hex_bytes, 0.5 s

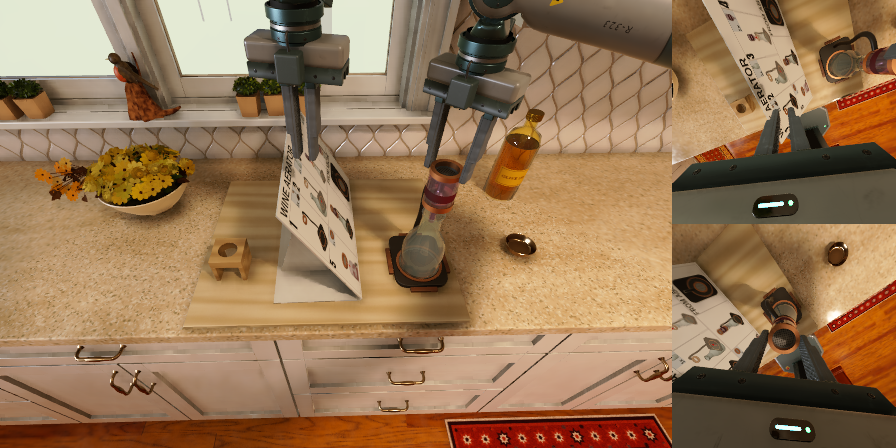R 194 325 451, 0 100 -1, 73 0 -69, 57. L -50 288 446, 0 100 0, 97 0 -23, 16. Base. Camera 625, 0 72 69, 100 0 0

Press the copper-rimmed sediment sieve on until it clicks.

8017FC7D27F27EF801A20800800800800800800E0E800800800
